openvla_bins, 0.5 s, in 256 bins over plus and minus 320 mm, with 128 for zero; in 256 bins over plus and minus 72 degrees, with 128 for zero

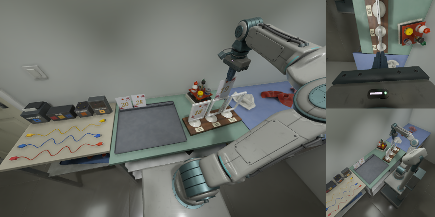R 357 -163 599, 12 64 76, -32 -70 64, 0. Base. Camera 715, 0 -67 -74

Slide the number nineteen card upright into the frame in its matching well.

133 136 139 126 122 133 1 128 128 128
